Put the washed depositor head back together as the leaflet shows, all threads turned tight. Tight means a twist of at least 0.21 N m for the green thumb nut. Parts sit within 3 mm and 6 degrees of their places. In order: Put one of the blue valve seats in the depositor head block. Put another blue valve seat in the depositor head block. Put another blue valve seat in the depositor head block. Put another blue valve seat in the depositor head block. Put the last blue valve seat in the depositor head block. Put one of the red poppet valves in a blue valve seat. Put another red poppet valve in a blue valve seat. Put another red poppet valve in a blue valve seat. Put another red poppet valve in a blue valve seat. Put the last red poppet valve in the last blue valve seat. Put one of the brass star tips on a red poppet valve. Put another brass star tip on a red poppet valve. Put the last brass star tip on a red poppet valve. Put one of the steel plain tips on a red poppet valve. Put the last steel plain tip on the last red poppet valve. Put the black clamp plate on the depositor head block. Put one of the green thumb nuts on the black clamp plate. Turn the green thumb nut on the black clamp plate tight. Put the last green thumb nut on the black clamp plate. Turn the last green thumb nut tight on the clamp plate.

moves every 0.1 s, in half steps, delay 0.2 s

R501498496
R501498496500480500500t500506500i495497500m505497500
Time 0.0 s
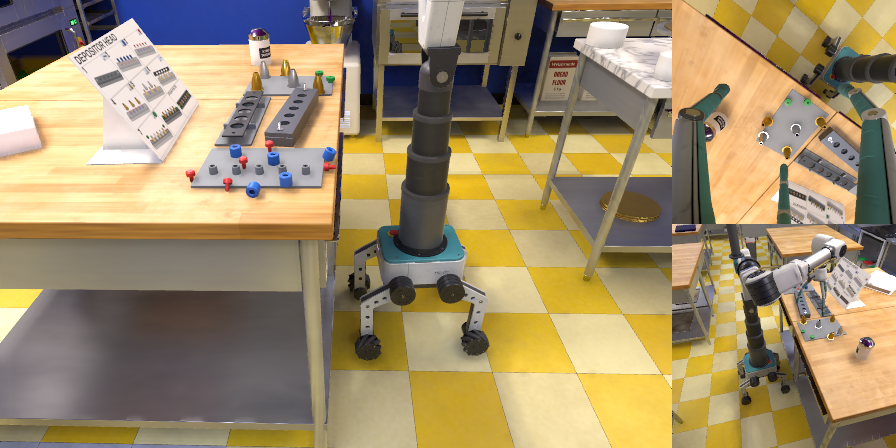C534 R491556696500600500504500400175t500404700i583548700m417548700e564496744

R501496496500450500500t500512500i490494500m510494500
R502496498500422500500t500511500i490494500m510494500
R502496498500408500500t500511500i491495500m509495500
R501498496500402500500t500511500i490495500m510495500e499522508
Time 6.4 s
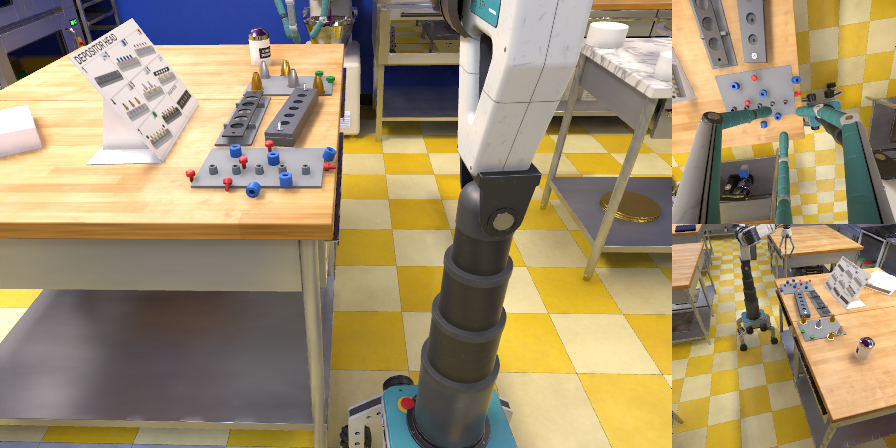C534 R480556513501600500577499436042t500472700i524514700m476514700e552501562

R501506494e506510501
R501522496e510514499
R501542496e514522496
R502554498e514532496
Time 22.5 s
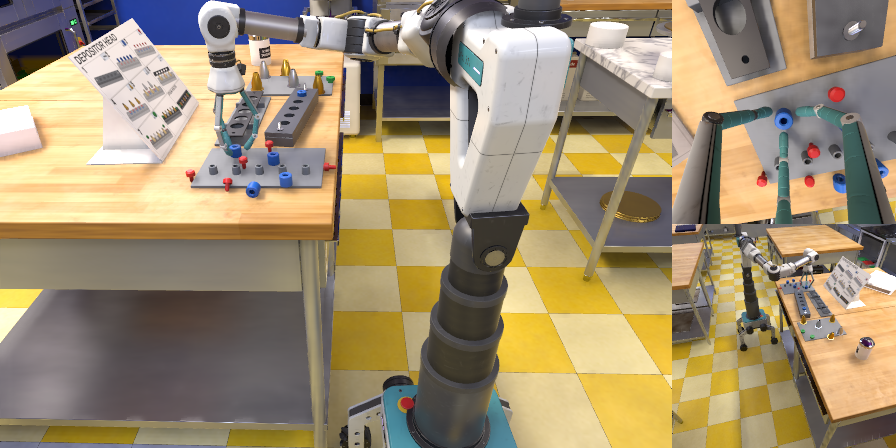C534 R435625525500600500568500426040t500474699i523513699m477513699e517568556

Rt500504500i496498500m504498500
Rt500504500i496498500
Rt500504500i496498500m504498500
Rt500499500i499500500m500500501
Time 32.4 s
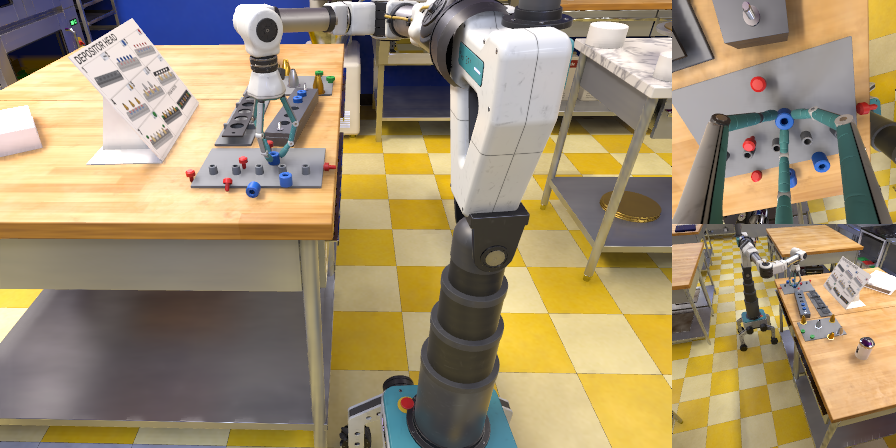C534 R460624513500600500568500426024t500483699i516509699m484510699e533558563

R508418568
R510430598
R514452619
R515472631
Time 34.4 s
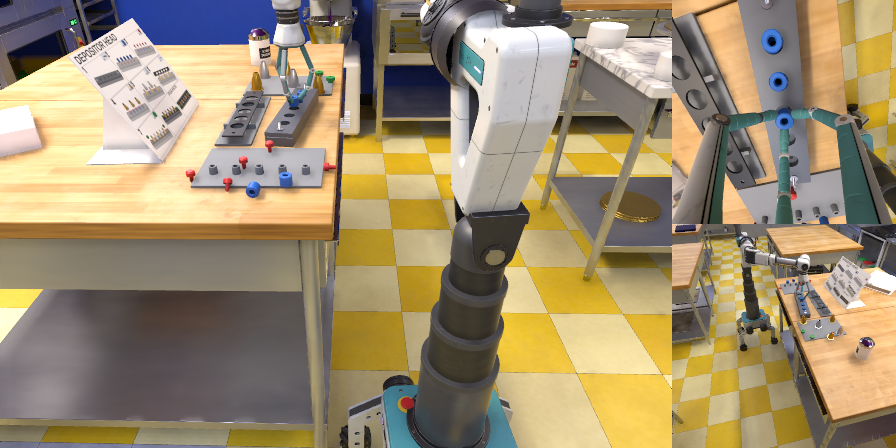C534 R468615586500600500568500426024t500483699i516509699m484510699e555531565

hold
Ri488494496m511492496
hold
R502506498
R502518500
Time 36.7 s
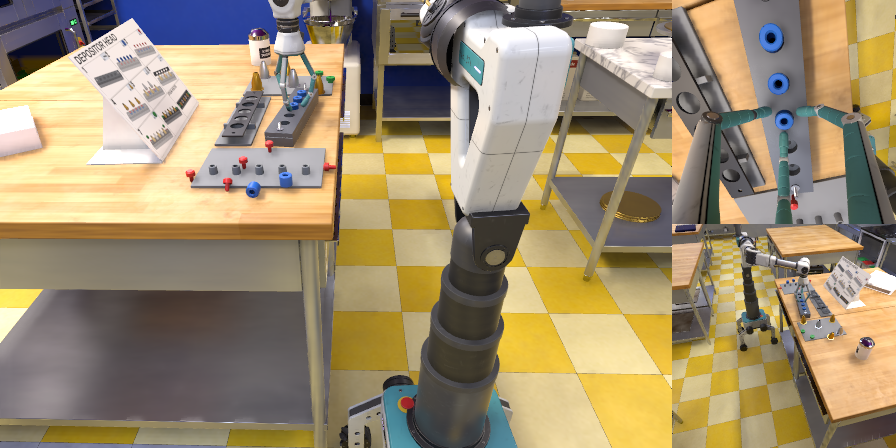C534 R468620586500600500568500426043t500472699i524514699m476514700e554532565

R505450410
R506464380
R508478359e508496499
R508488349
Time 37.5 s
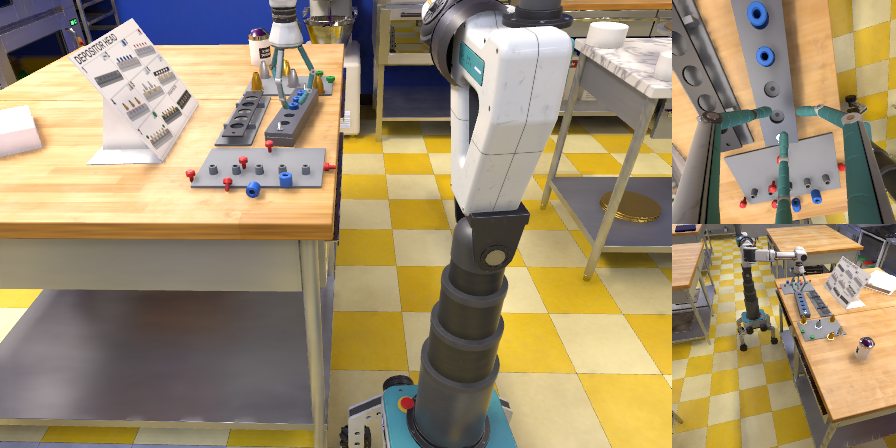C534 R468609558500600501568501426043t500472699i524514699m476514700e557528564

R508498347
R508498347
R508498347
R507498345
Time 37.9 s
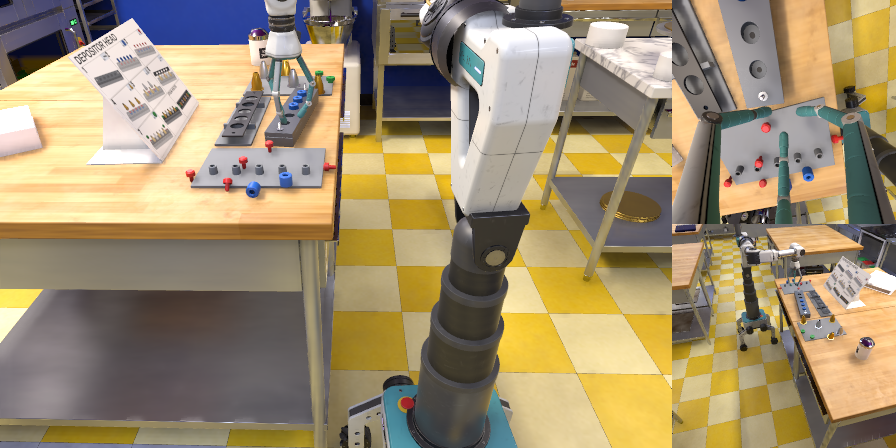C534 R469609534500600501568501426043t500472699i524514699m476514700e552533565

R507500345
R508506349e384622465
R507520357e391600460
R506534374e407570459
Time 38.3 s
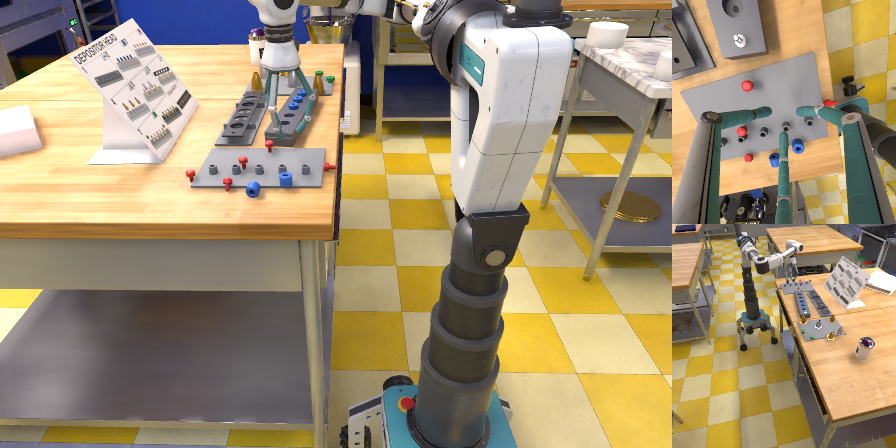C534 R469609510500600500568500426043t500472699i524514699m476514700e537551564

R507546408e443544472
R506550443e476522485
R504538473
hold
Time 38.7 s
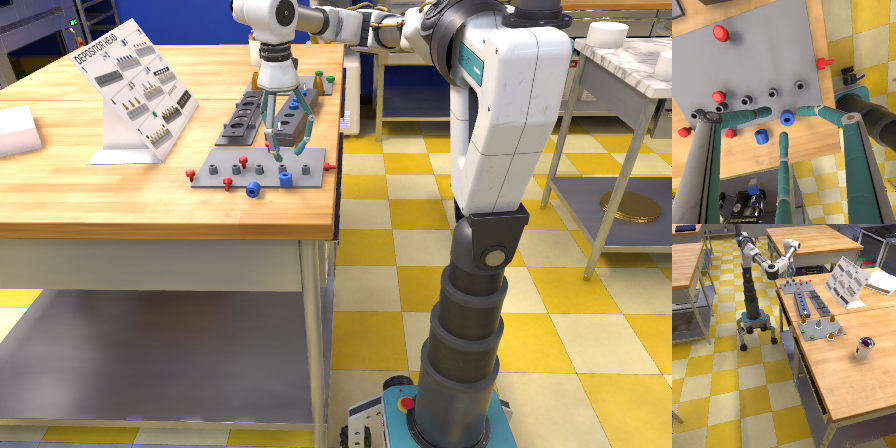C534 R470614490500600501567500426043t500472699i524514699m476514700e520565558

hold
hold
hold
hold
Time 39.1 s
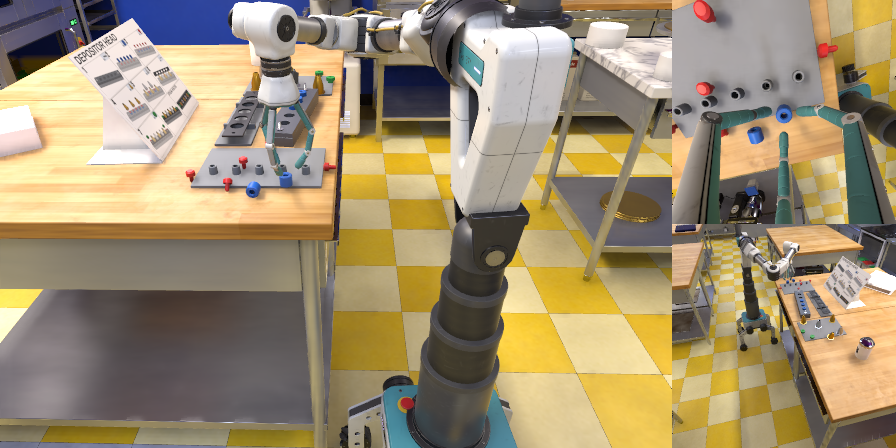C534 R470619487500600500568500426043t500472699i524514699m476514700e518567557

R501510496
R501522496
R503532495
R504530497
R502520498
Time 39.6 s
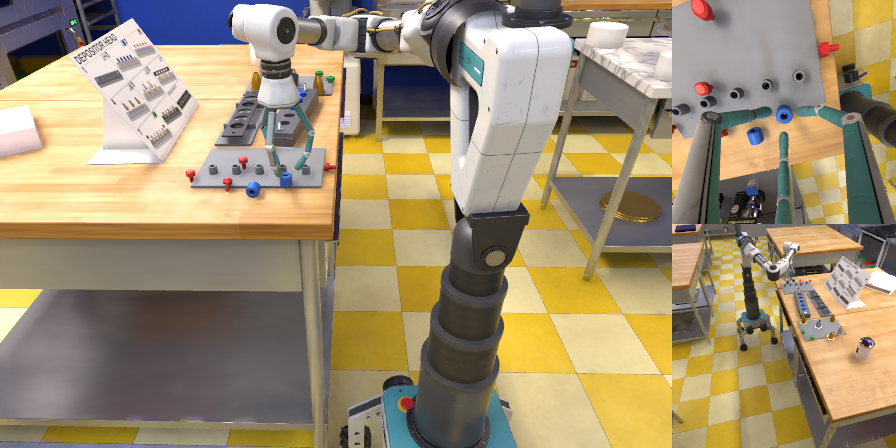C534 R470620486500600500568500426043t500472699i524514699m476514700e519567557

R502510498
hold
hold
hold
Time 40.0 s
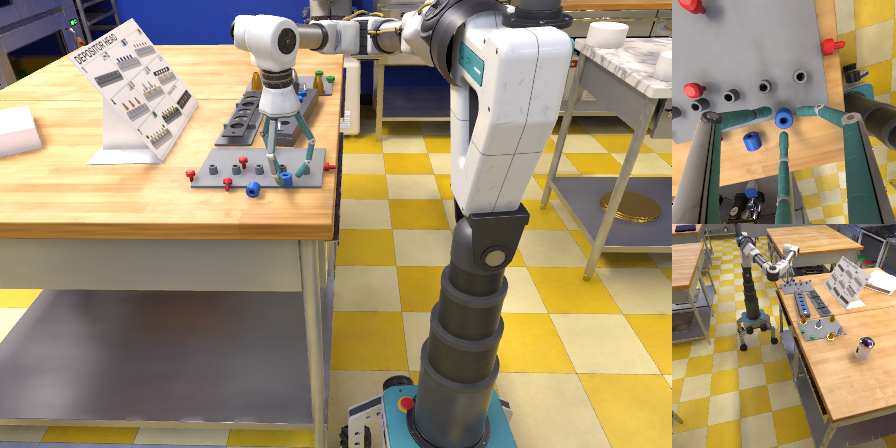C534 R470625486500600500568500426043t500472699i524514699m476514700e520568557

Rt500502500i498499500m503499500
Rt500504500i496498500m504498500
Rt500504500m504498500
Rt500504500i497498500m504497500
Rt500504500i497498500m504497500
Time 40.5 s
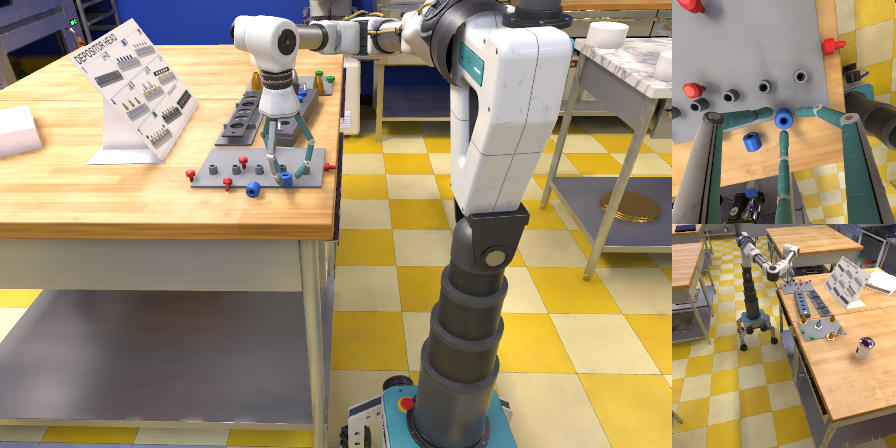C534 R470625486500600500568500426036t500475699i521513699m479512699e520568557

Rt500504500i497498500m504498500
Rt500504500i497498500m504498500
Rt500504500i497498500m505498500
Rt500503499i496498499m504497498
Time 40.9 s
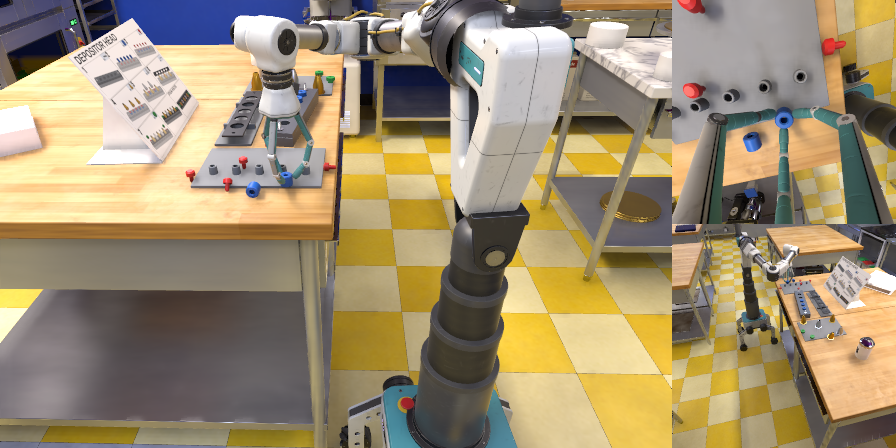C534 R470625486500600500568500426027t500480699i518511699m483510700e520568557

Rt500507497i489494496m510493495
Rt500512495i483490493m516490493
Rt500513496i483490494m516491494
R504494497
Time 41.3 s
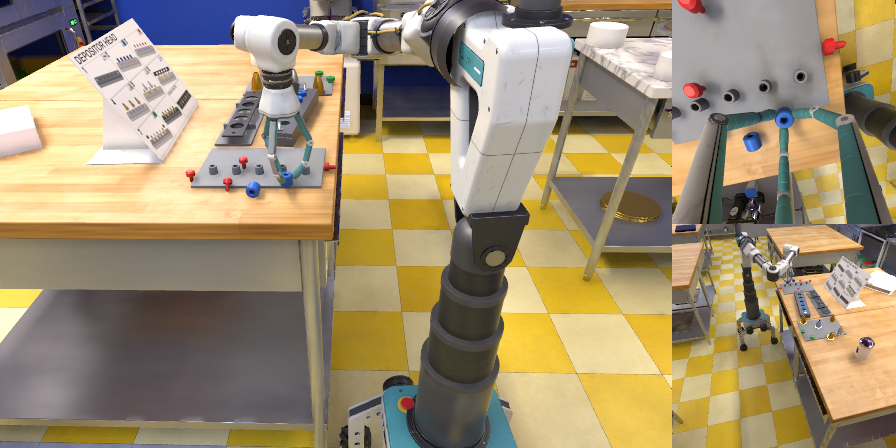C534 R470625486500600500568500426024t500481699i517510699m485508699e520568557

R502476500i484489494
R503454504
R500430526
R498416553
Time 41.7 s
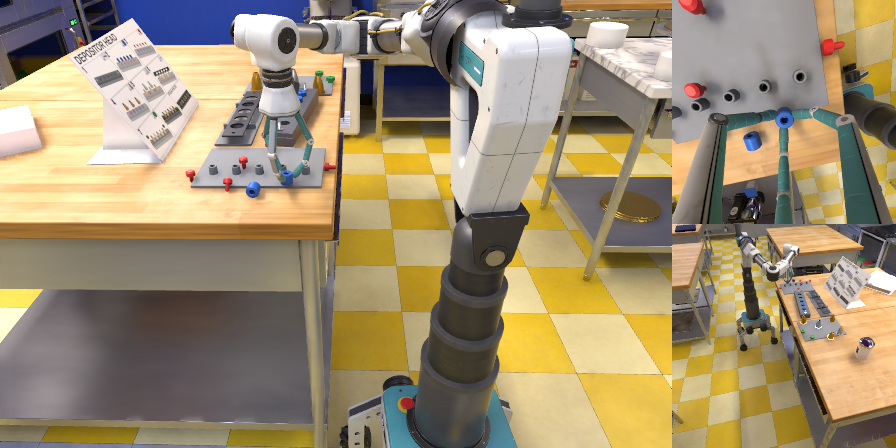C534 R470623486500600500568500426023t500482698i517510699m486508699e520568557

R497422587
R496440612
R495464628
R494480636
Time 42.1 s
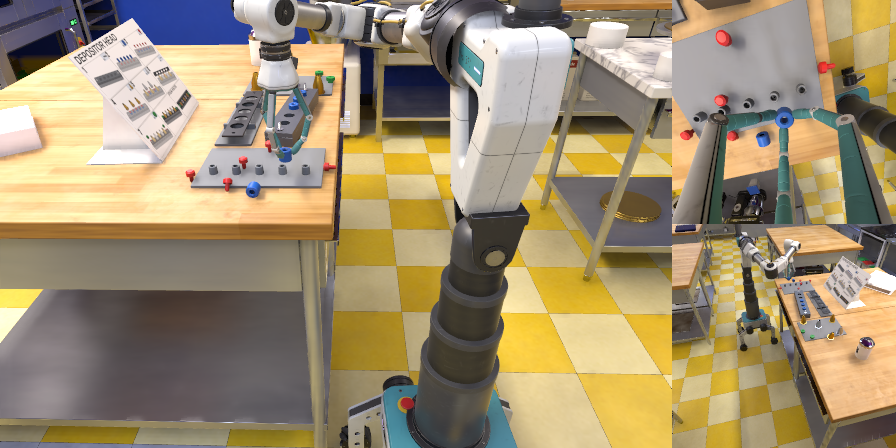C534 R469612495500600500568500426023t500482698i517510699m486508699e523562560

R492490641m516493495
R491494641
R492496641
R493496643
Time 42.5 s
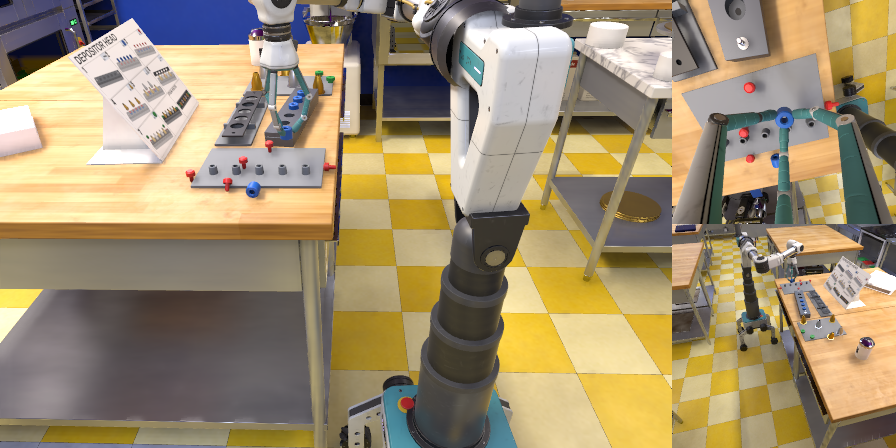C534 R468609517501600500568499426023t500482698i517510699m486508699e540547565

R493496643
R493496643e540460496
R493500643e530478498
R492502641e518492499
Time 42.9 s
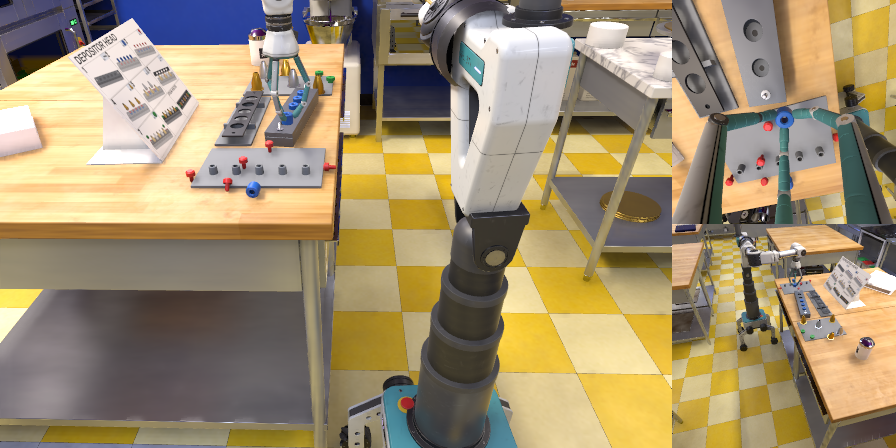C534 R467609540501600500568499426023t500482698i517510699m486508699e551534565

R493508632e504496499
R496516620
R497526589
R499532559
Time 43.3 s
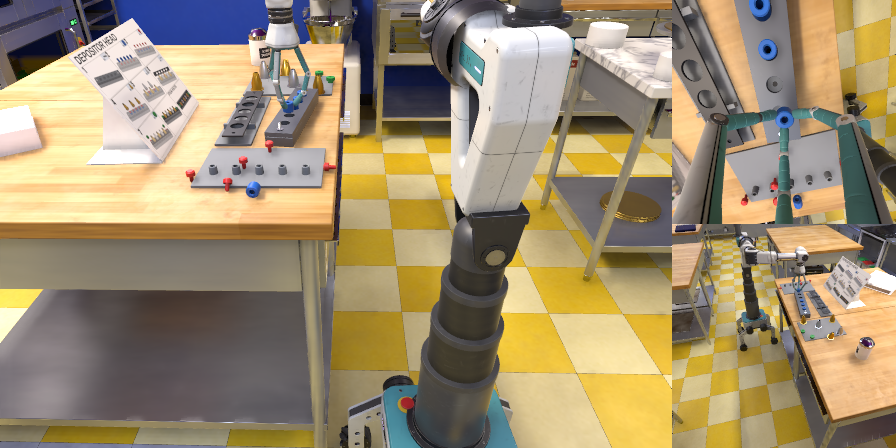C534 R466610562500600499568499426023t500482698i517510699m486508699e555532565

R500524528
hold
Rt500511497i483488493
hold
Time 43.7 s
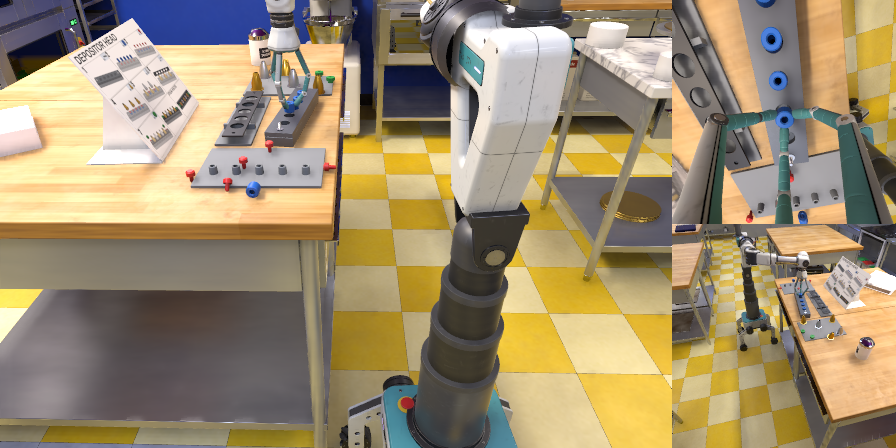C534 R465614572500600500568500426023t500482698i517510699m486508699e554532565

hold
R499508496
R499518494
R499526494
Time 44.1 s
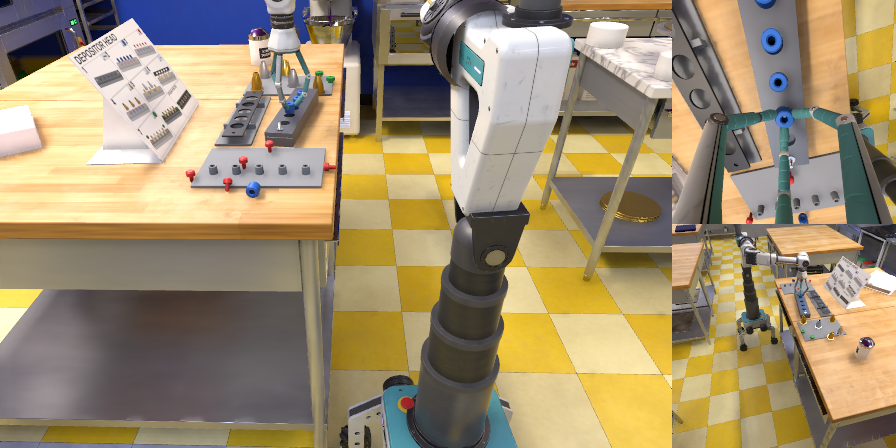C534 R465615572500600500568500426023t500481699i517509699m486508699e554532565

R499528496t500509497i487492495m511494496
Rt500503499i496497499m504498499
R502510498t500499500i501500500m499500500
Rt500499500i501501500m499501500
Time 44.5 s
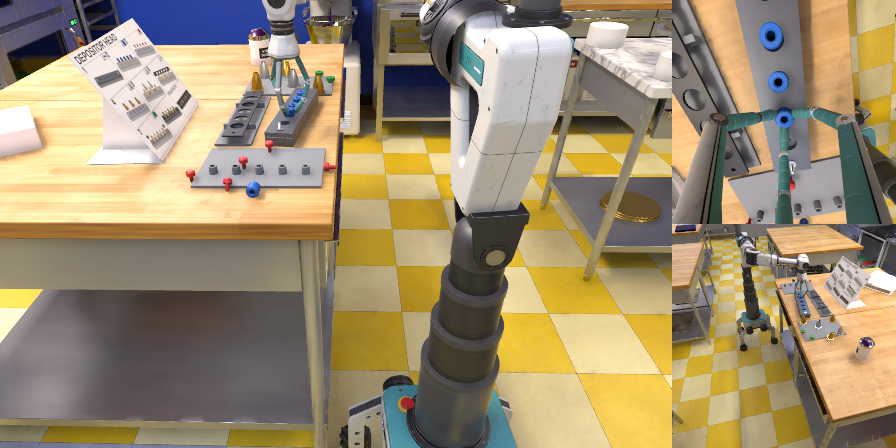C534 R465619572500600500568500426024t500481698i518510699m486508699e554533565

Rt500498500i501501500m499501500
Rt500498500i502501500m498501500
Rt500494500i504502500m494503500
R502496498i504502500m492504500
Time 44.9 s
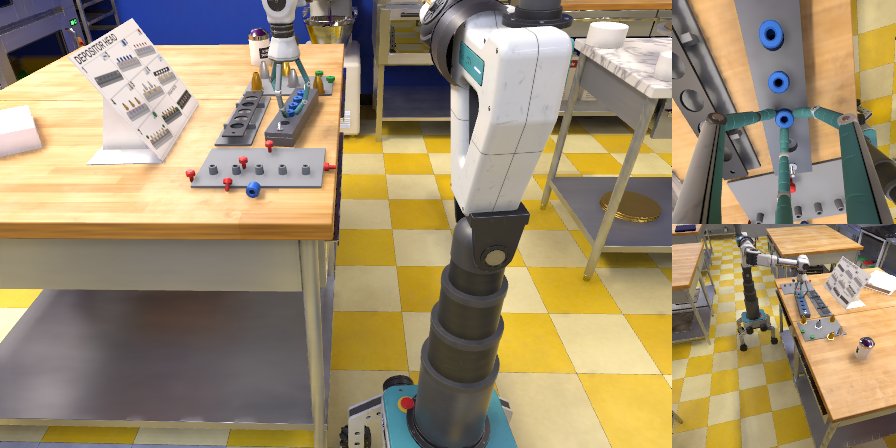C534 R465620572500600500568500426028t500479699i520511699m484510699e554533565

Rt500496501i503502500
hold
hold
hold
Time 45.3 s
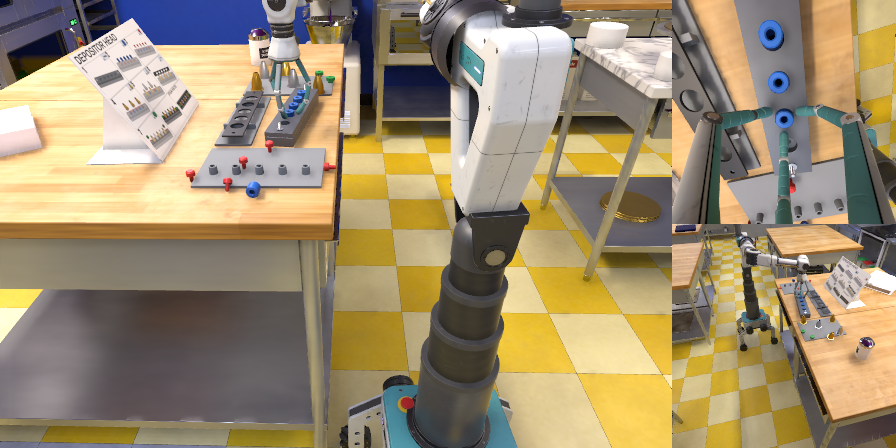C534 R465620572500600500568500426042t500473700i524514699m476514699e554533565

R502478498
R501460494
R501442480500502500500
R499440456500504502500
R498450419500508502500
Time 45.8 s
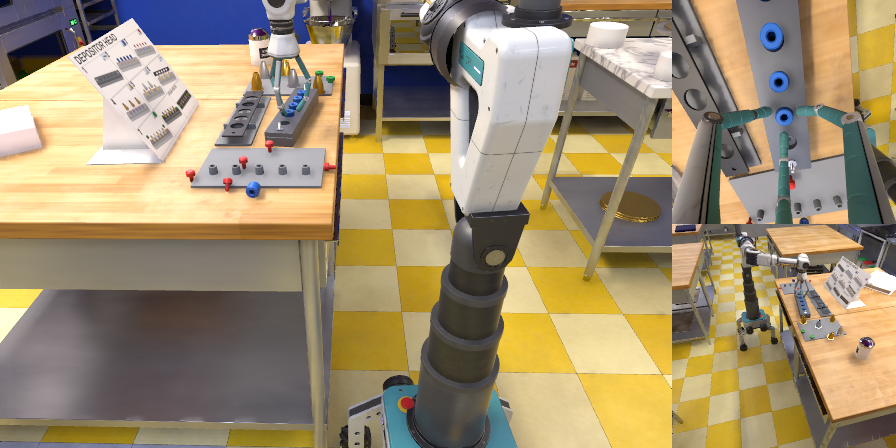C534 R465617572500600500568500426042t500472700i524514699m476514699e554533565

R495464387501510504500
R494478365499510504500
R493488356499512506500
R492494354499512506500
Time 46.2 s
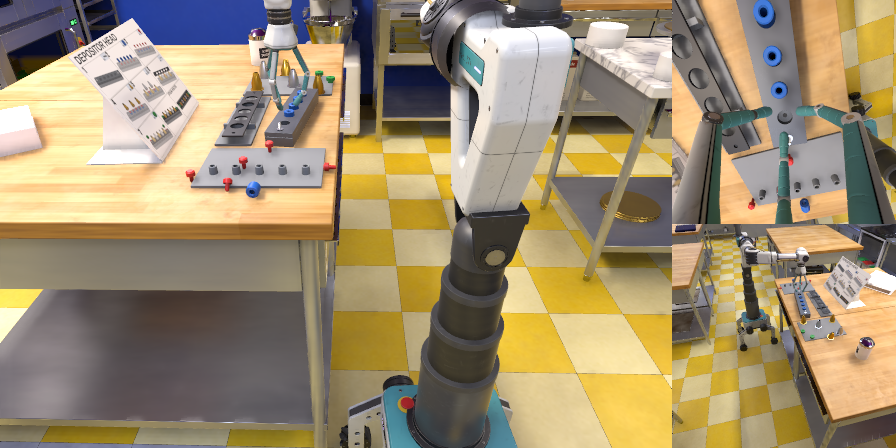C534 R464610559499600501564501424042t500472700i524514699m476514699e554532565

R494496351499514506500
R492498354499514506500
R492498352499514506500
R492498352499514506500
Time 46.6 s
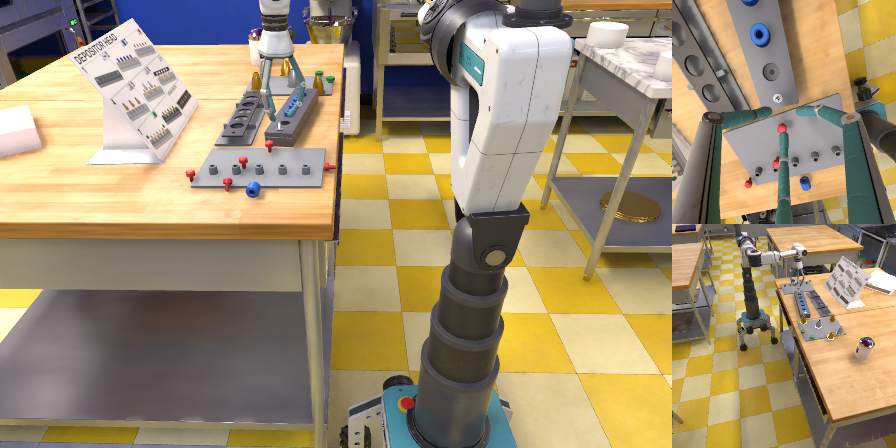C534 R462609537495600501559503419042t500472700i524514699m476514699e550535565

R492496352499514506500
R492496352499514506500e404588478
R492496352499514506500e394586467
R492502354499514506500
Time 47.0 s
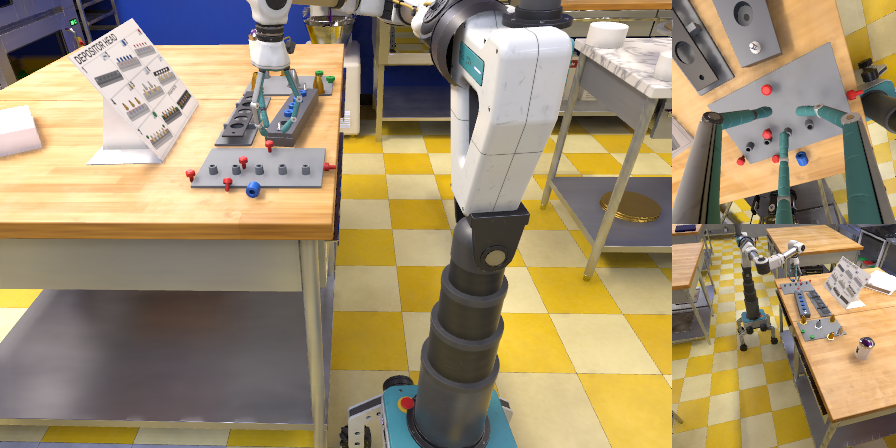C534 R460609514492600501553505415042t500472700i524514699m476514699e538549565

R493510356499514506500
R493528368499512506500
R493544386499510504500e425546455
R494554420499508504500e457526472
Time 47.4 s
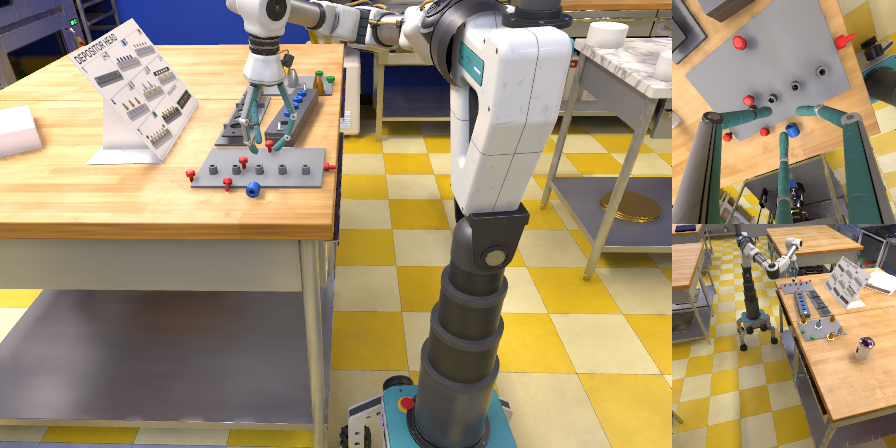C534 R458610491489599502546507411042t500472700i524514699m476514699e520563558

R495552452
R499538478
hold
hold
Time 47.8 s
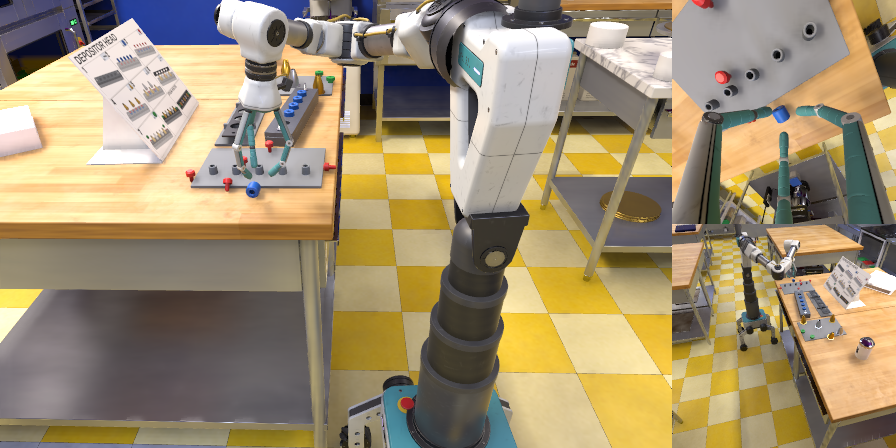C534 R456618479487599502542507409042t500472700i524514699m476514699e508570551

hold
hold
R500516498
R496532499
R496546499
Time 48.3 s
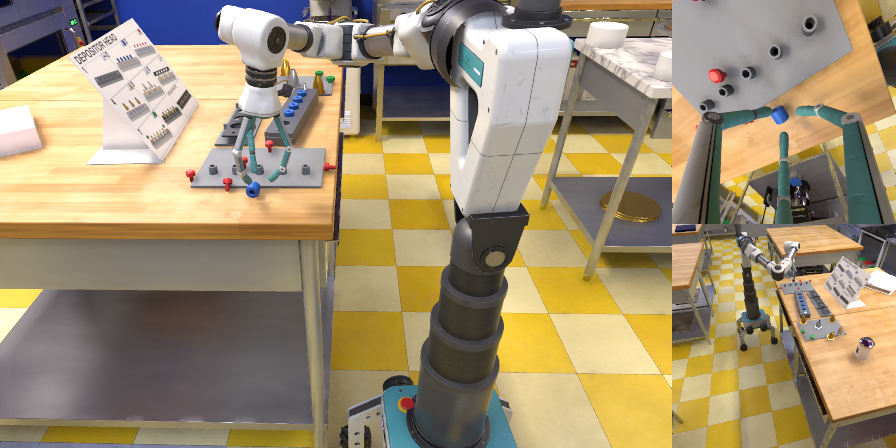C534 R456620478487599501542507409042t500472700i524514699m476514699e509571551

R496544499
R498532498
hold
hold
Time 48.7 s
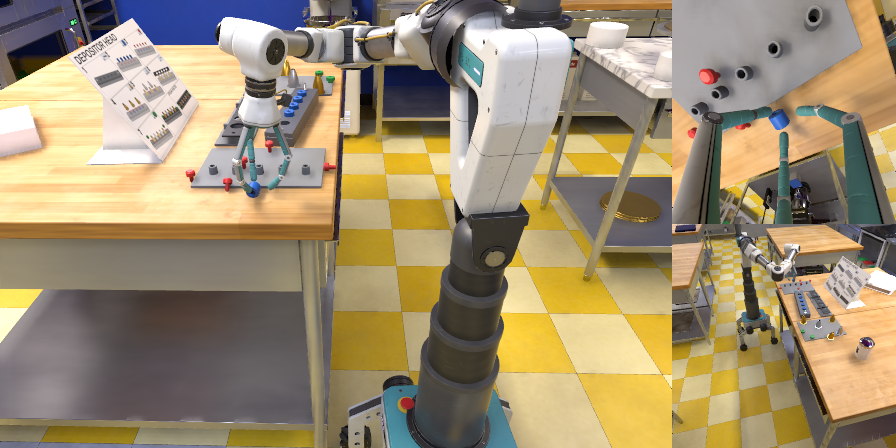C534 R455626478487599501542507409042t500472700i524514699m476514699e510572551

hold
hold
Rt500503500i498499500m502499500
Rt500505500i496498500m504498500
Rt500505500i496498500m504498500
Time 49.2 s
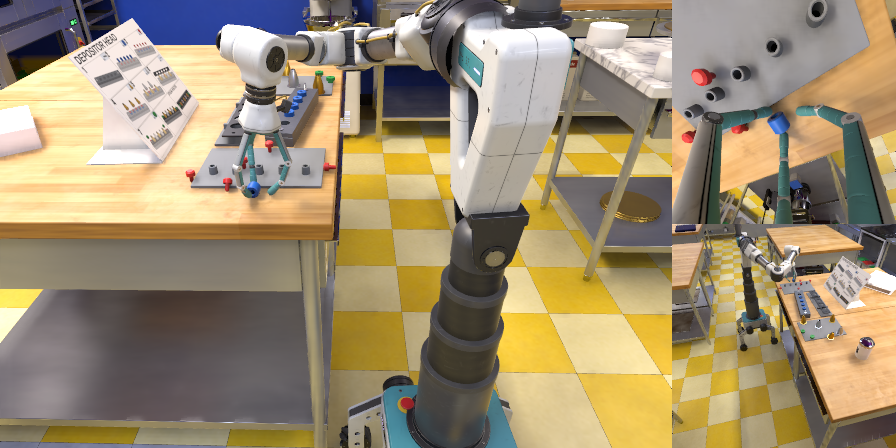C534 R455629479487599501542507409042t500473700i524514699m476514699e510573551

Rt500505500i496498500m504498500
Rt500505500i496498500m504498500
Rt500505500i496498500m504498500
Rt500505500i496498500m504498500
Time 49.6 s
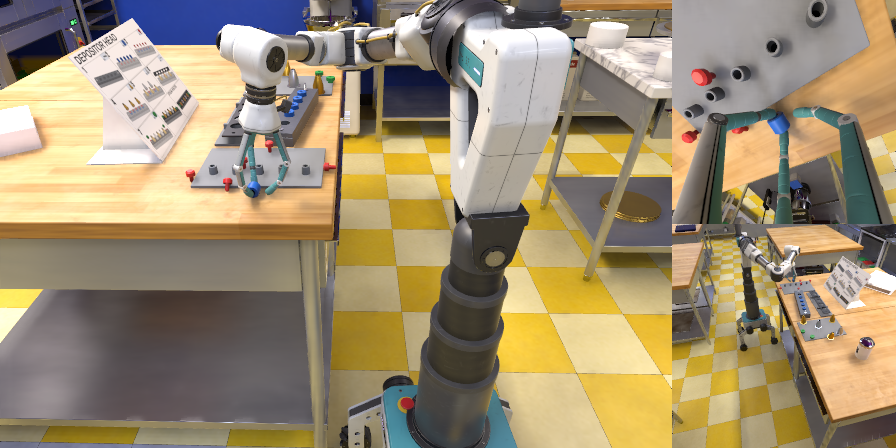C534 R455629479487599501542507409030t500480700i519511699m481511699e510573551

Rt500505500i496498500m504497500
Rt500501500i496498500m500499500
Ri496498501
Ri496498500
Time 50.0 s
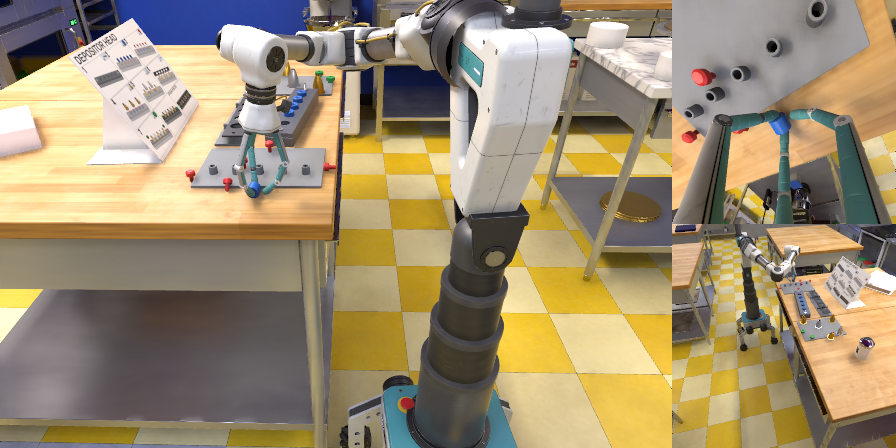C534 R455629479487599501542507409020t500485700i514508699m484510700e510573551

Ri496497500
Ri495497500
hold
Ri499499500
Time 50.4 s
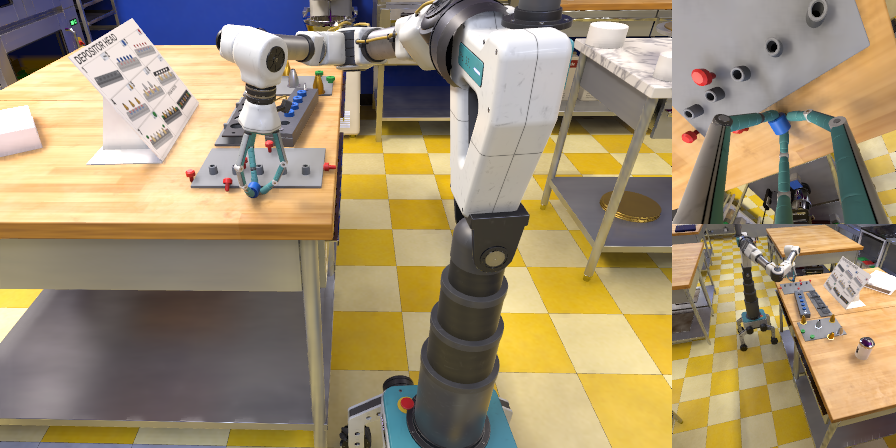C534 R455629479487599501542507409018t500484700i509505700m483510700e510573551

Rt500506498i495497497m506497498
Rt500508497i492495496m509495497
Rt500506498i494496497m508496498
R502494498i493496497m509495497
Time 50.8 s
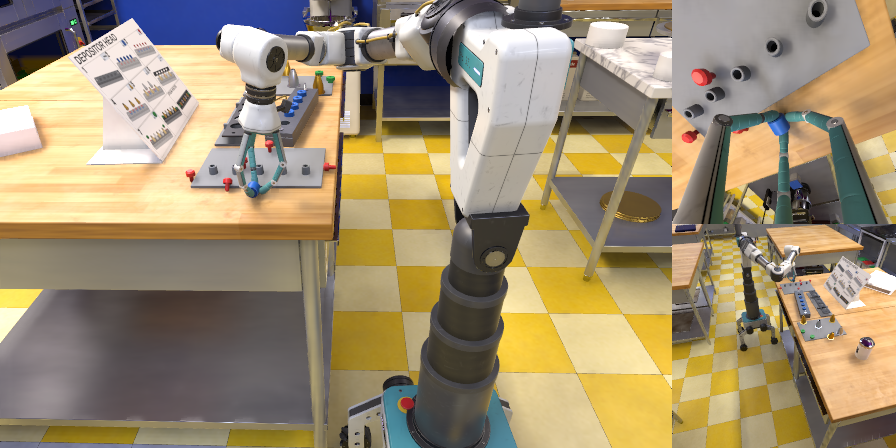C534 R455629479487599501542507409015t500485699i508504700m484509699e510573551

R502478498498500500500t500506498i491495496m510494496
R505458503494502503500t500507498i490494496m511493496
R511440523485506506500
R523434543473512512500
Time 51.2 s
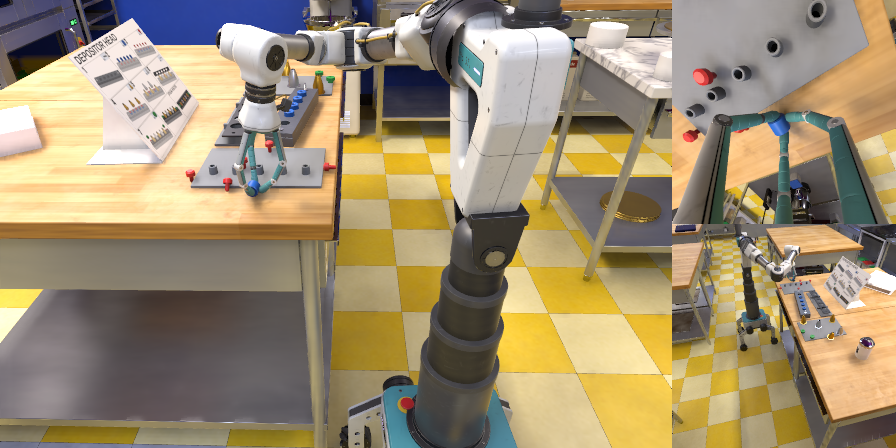C534 R455627479486599501542506409014t500486699i507504699m484509699e510573551

R532444564466514513500
R537458573462516514500
R539472575460514514500
R537482575458516514500t500508498i489494496m512493496
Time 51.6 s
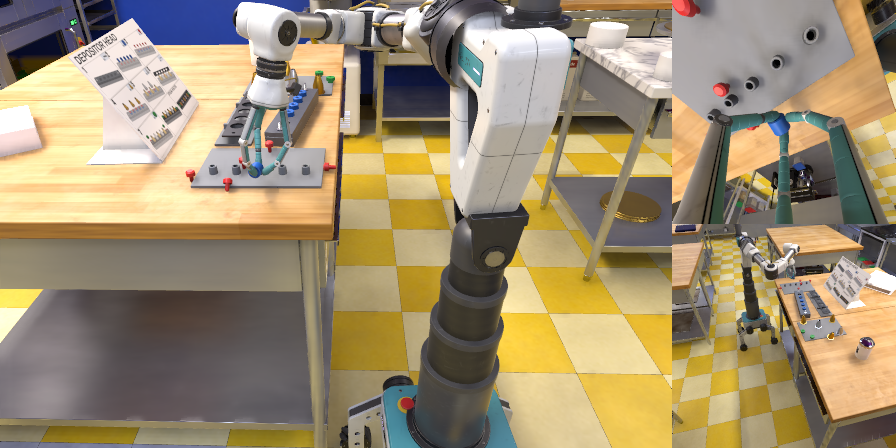C534 R458619485481597488536496407014t500486699i507504699m484509699e523563559

R535488576456516515500t500510497i487493495m513492495e674298490
R532492582455518513500i486493494m515491495e656348477
R531496588453520513500e642412473
R530500595453522513500m514492495e630468477
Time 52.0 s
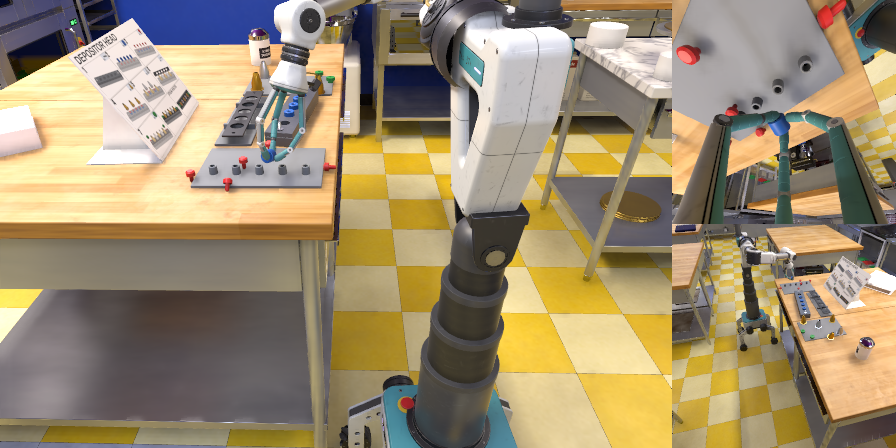C534 R464616495473591468531477408014t500486699i507504699m484509699e553532565

R532504594451520513500e619512482
R536506592451518513500e603542485
R539512589451514511500e587556489
R542520591453514509500e568562492
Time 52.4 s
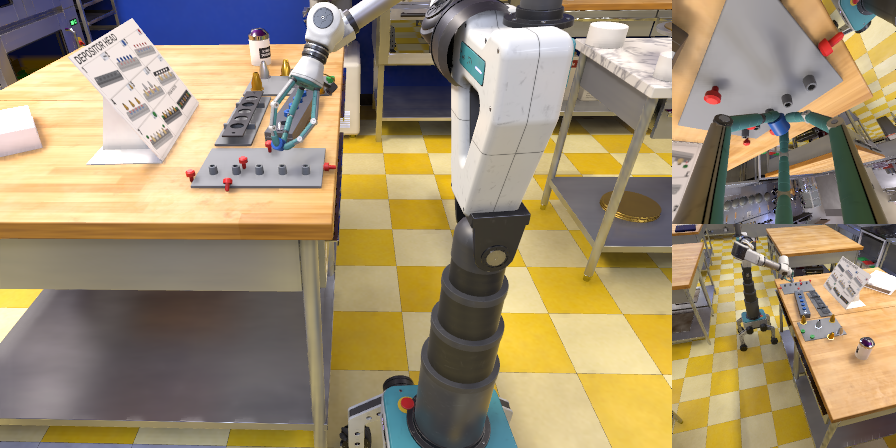C534 R468615508463578450523456413014t500486699i507504699m484509699e574522561

R538528577458510506500
R529534558468508505500
R517532534478504503500
R509520517
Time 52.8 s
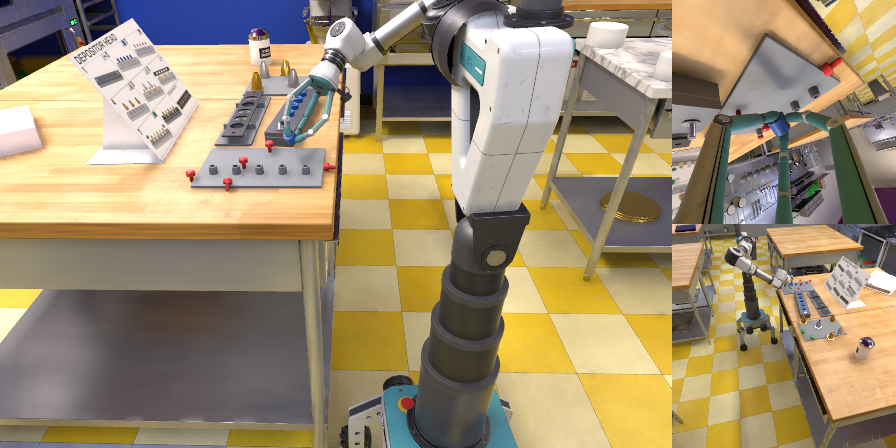C534 R474618521456562435520436425014t500486699i507504699m484509699e586530559

hold
hold
hold
hold
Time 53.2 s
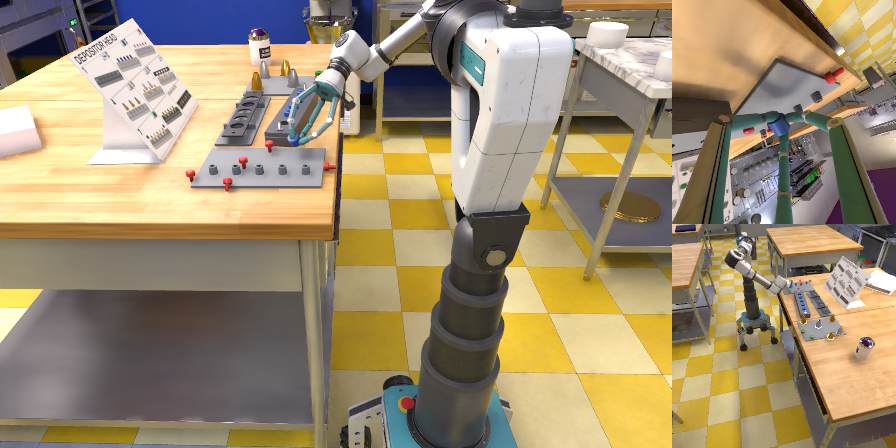C534 R475621524454557432520431430014t500486699i507504699m484509699e586534559

hold
hold
R499498496
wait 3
R502506498
R502514498
R502520498
R500520498t500507498i490494496m511494496
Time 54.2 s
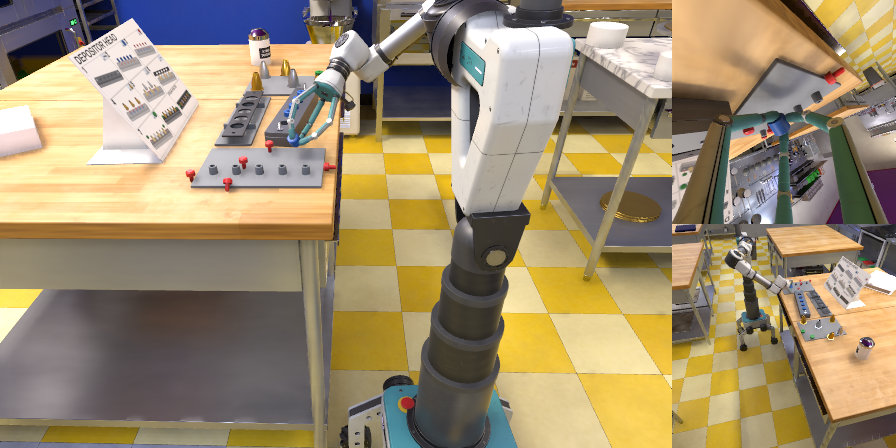C534 R475621524454557432520432430014t500486699i507504699m484509699e586534559

R502516498t500502499i497498499m504498499
Rt500499500i501500500m499500500
R502502498t500499500i501501500m499501500
Rt500498500i501501500m498501500
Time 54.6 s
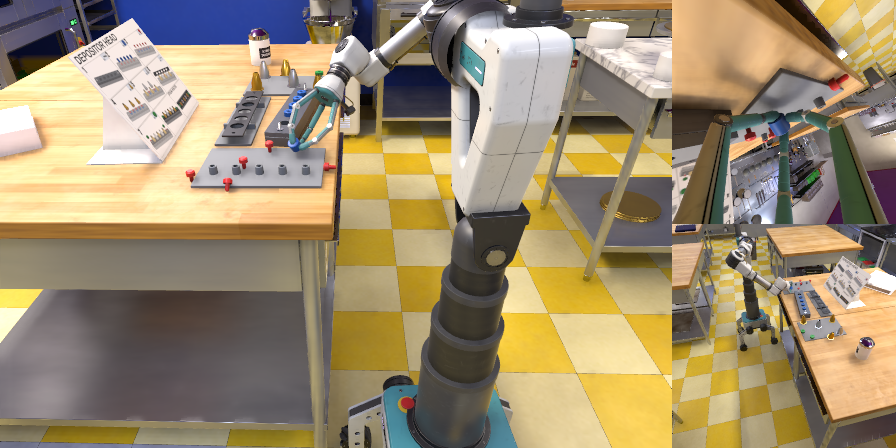C534 R475624524454557432520431430014t500486699i507504699m484509699e585535560

Rt500498500i502501500m498501500
Rt500495500i506504500m495503500
Rt500491500i513507500m493504500
Rm495503500
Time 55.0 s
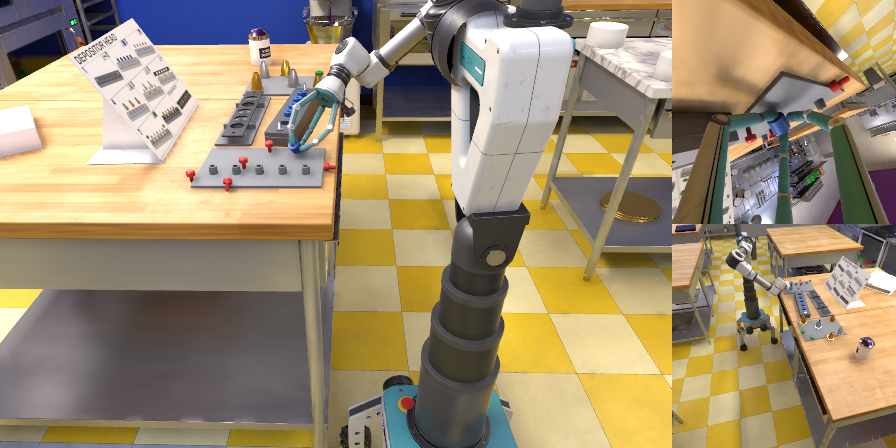C534 R475625524454557432520431430020t500483699i509506700m482510700e585535560

Rt500497500m499501500
Rt500498501m502499500
R503498504t500498501
R508498511t500497501
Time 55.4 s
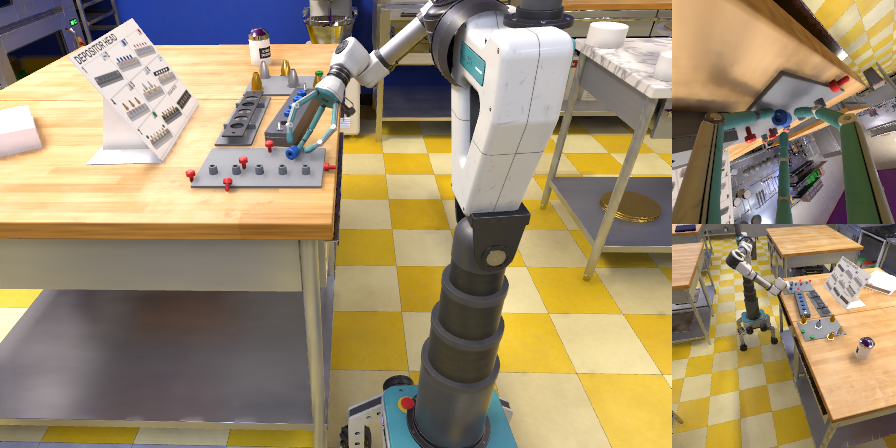C534 R475625524454557432520432430038t500476699i522512700m476514700e585535560

R511498517
R513498522t500496501
R516498526
R517498530
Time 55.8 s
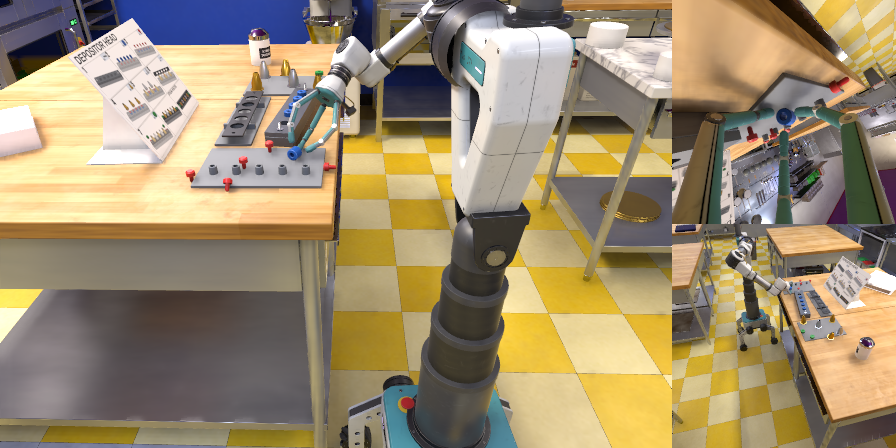C534 R476625526454557432520432430037t500476699i522513700m478513700e585535560

R517494530
R516490526t500496500
R511488519
hold
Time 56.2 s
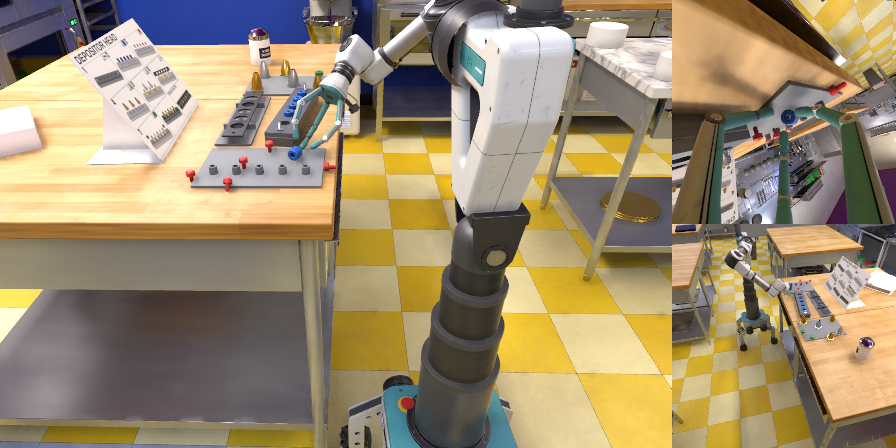C534 R479625530454557432520432430037t500475700i522513700m478513700e586534559

Rt500501500
Rt500502500
Rt500502500
hold
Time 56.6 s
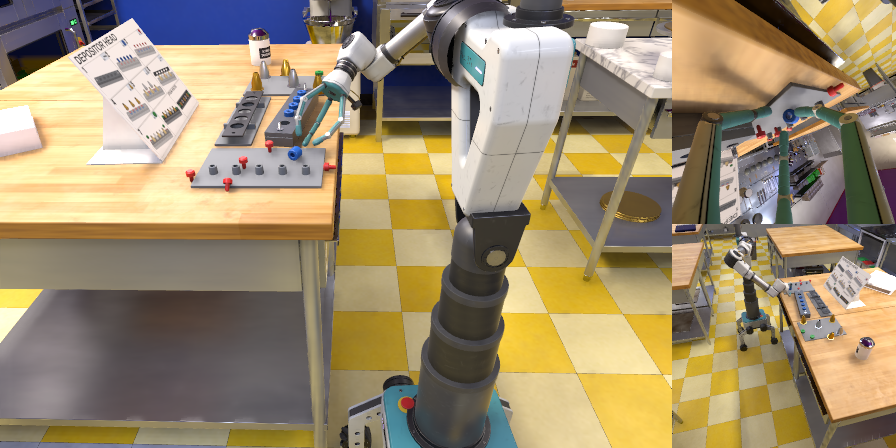C534 R480623533454557432519432430039t500473700i522513700m478513700e587534559

R502494498502500500500t500498500i502501500m498501500
R505482503510498497500t500498500
R507468509519496493500
R509454507531492489500e509460491
R506448499538490486500e504444487
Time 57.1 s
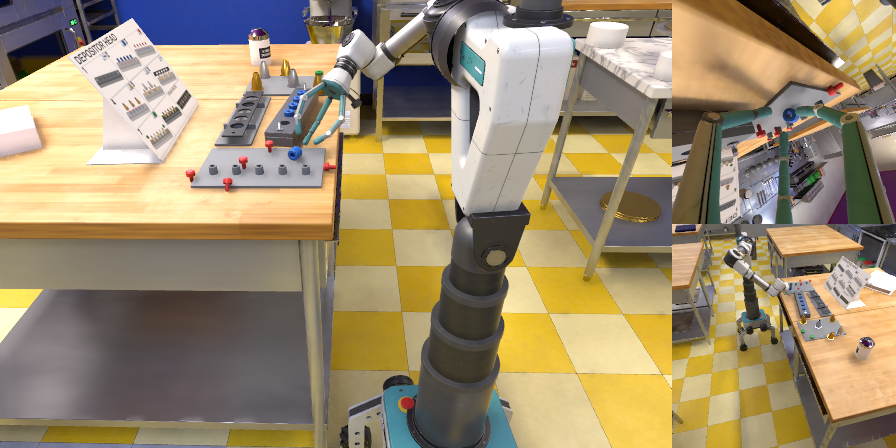C534 R480622533455559433519433428042t500472700i524513700m476514700e588533559

R500450488542488486500e492438489
R495456477544488483500e476434491
R487462468544486483500
R484470460544486481500
